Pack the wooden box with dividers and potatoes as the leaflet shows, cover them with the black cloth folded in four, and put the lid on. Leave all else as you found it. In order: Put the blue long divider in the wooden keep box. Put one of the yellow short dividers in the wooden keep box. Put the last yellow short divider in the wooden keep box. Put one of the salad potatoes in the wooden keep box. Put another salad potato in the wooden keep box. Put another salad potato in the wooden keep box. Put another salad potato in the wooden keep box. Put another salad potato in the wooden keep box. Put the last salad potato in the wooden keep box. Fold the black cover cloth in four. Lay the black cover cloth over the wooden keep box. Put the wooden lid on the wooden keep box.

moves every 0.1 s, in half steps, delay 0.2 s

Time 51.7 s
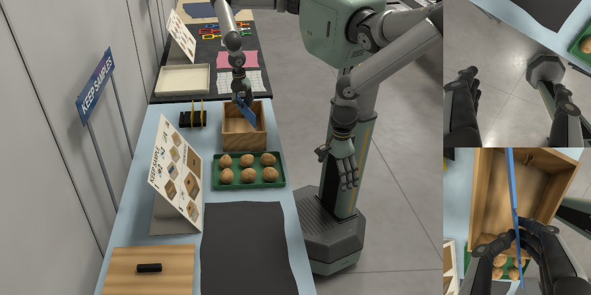C537 R518720622511599504593488535000t500491644i523506647m500506647r477506647e497617684 L589706485501600501459499591126t500576645i523426647m500426647r477426647e642580480

hold
R500500503
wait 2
R502510517500504497500
R503522529500508494500
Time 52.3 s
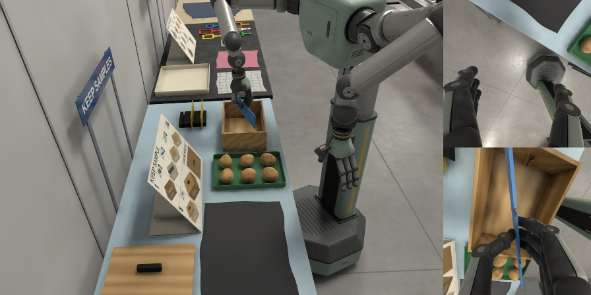C537 R518720622511599504593488535000t500491644i523506647m500506647r477506647e497617684 L589706485501600501459499591126t500576645i523426647m500426647r477426647e642580480

R502526524500510494500
R501526510500512497500
R500522503500522500500
R500514500498532501500
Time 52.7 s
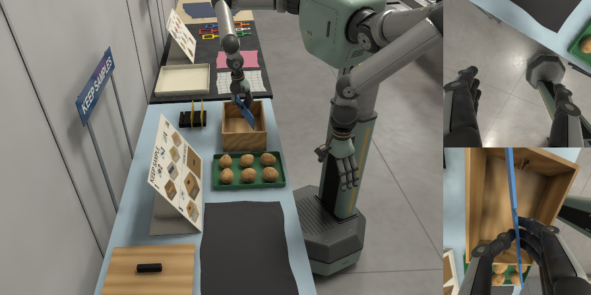C537 R518725626515599504594485529000t500491644i523506647m500506647r477506647e498620688 L589706485501600501459499591126t500576645i523426647m500426647r477426647e642580480

R501508502498534501500t500527483i500483491m500483491r500483491
R504508505500532500500
R501512504500524500500
R500516503500512500500
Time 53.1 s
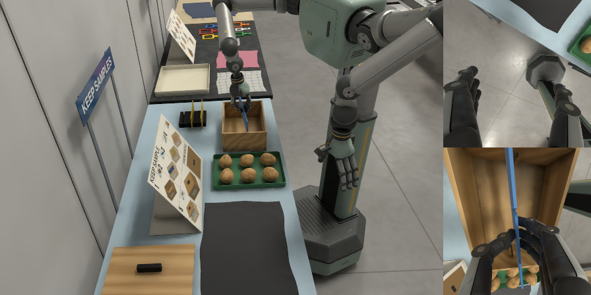C537 R518728626515599501599485507000t500491644i523506647m500506647r477506647e499623690 L589706484501600501459499591126t500576645i523426647m500426647r477426647e642580480

R501510504500504500500
hold
R503500503
hold
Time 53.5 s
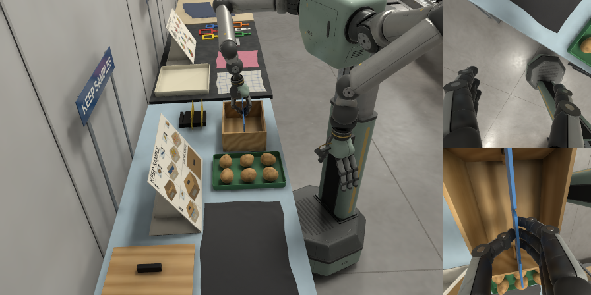C537 R518731626515599499599485499000t500491644i523506646m500506647r477506647e499625691 L589706484501600501459499591126t500576645i523426647m500426647r477426647e642580480

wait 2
R501508504500502500500
R503516503499502498500
R503522503
R500526503500500500500e498510489
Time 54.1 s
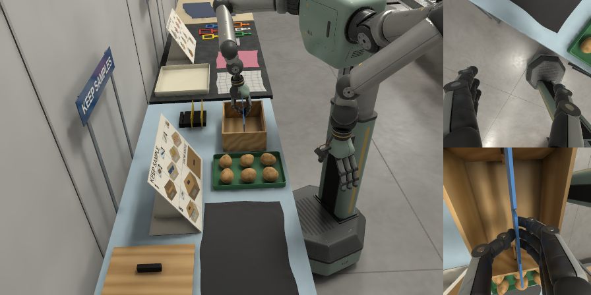C537 R518731626515599499599485498000t500491644i523506646m500506647r477506647e499626691 L589706484501600501459499591126t500576645i523426647m500426647r477426647e642580480

R500534503e498516486
R500540503e500520487
R501542502
R501542502
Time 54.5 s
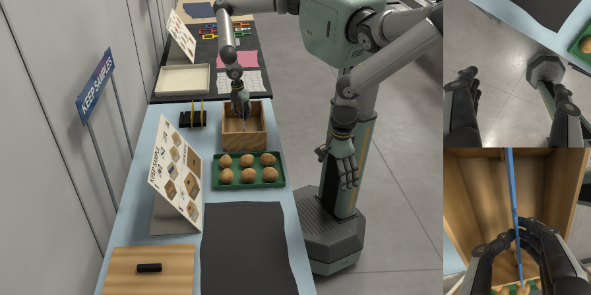C537 R518738626516599499599484498000t500491644i523506646m500506647r477506647e499629690 L589706485501600501459499591126t500576645i523426647m500426647r477426647e642580480

R501536502
R501524502
R501512502
hold
